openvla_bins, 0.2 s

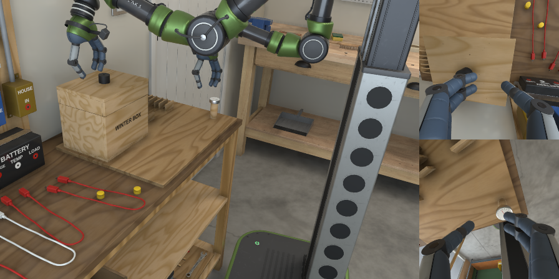R -11 -208 1437, -2 96 29, 71 -19 68, 51, tips 0 -35 145, 12 33 147, -12 33 146. L -341 -200 1109, 1 82 58, -48 51 -72, 41, tips 0 30 145, 12 -29 146, -12 -28 146. Base. Camera 642, 7 -88 -47

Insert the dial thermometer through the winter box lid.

139 134 133 130 145 127 103 128 128 128 128 128 128 128 128 128 114 148 91 148 137 129 83 128 128 128 128 128 128 128 128 128 128 128 128
